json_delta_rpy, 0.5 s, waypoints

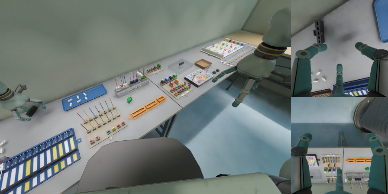R 373 -404 267, 0 0 -100, 0 100 0, 142, tips 0 -82 147, 71 41 147, -71 41 147. L 488 624 68, 8 9 -99, 56 -83 -3, 77, tips 0 53 147, 38 -22 147, -38 -22 147. Base. Camera 103 -7 561, 67 -6 -74, -9 -100 0

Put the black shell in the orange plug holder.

{"right": {"position": {"x": 0.1, "y": 0.0, "z": -0.1}, "rotation": {"roll": 0.0, "pitch": -0.1, "yaw": 0.0}}, "left": {"position": {"x": -3.1, "y": 9.0, "z": 1.4}, "rotation": {"roll": -1.1, "pitch": -4.2, "yaw": 22.6}, "grip": 0.32, "thumb": {"thumb_x": 0.0, "thumb_y": -21.2, "thumb_z": 0.1}, "index": {"index_x": -12.8, "index_y": 7.6, "index_z": 0.0}, "middle": {"middle_x": 12.8, "middle_y": 7.7, "middle_z": 0.0}}, "base": {"forward": 0.0, "left": -0.1, "turn_left": 0.0}}
